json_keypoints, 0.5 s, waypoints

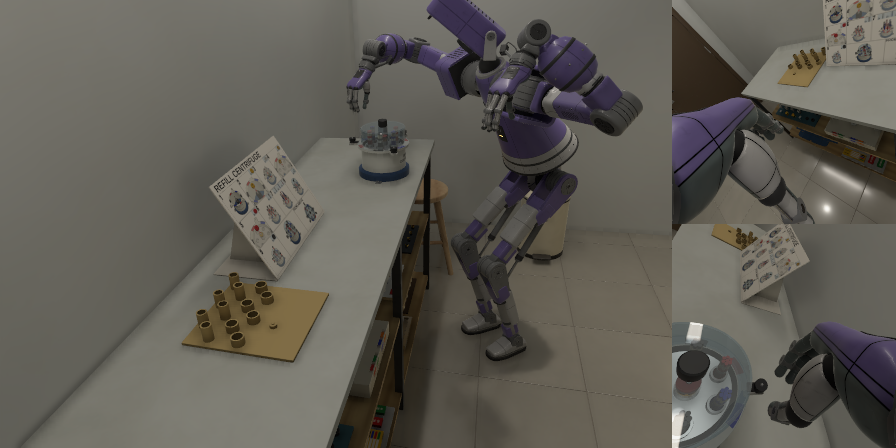R 464 -296 246, 0 0 -100, 90 43 0, 30, tips 14 24 124, 24 69 125, 6 69 125, -10 40 66. L 330 400 340, 0 0 -100, -92 -39 0, 96, tips 15 12 123, 21 -106 124, 4 -106 125, -13 -107 122. Base. Camera 1119 1519 731, -25 -86 -45, -95 31 -7
{"right": {"points": [463.1, -296.1, 366.3, 441.2, -306.7, 246.2, 486.1, -285.4, 246.4], "thumb": [14.3, 24.4, 123.9], "index": [23.9, 69.2, 125.2], "middle": [6.4, 69.1, 124.8], "ring": [-9.8, 40.4, 65.8]}, "left": {"points": [330.2, 400.0, 460.4, 276.7, 377.2, 340.5, 383.6, 422.4, 340.3], "thumb": [15.1, 12.0, 123.1], "index": [21.1, -105.7, 124.2], "middle": [4.0, -106.2, 125.3], "ring": [-12.5, -106.9, 121.5]}, "base": [0.0, 0.0, 0.000]}

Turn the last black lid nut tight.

{"right": {"points": [437.2, -308.4, 412.3, 412.7, -315.3, 292.4, 460.9, -302.8, 292.2], "thumb": [14.5, 24.4, 123.9], "index": [24.1, 69.5, 125.2], "ring": [-9.8, 40.4, 65.9]}, "left": {"points": [330.3, 400.0, 460.4, 276.8, 377.3, 340.5, 383.7, 422.5, 340.4]}, "base": [0.1, 0.0, 0.000]}
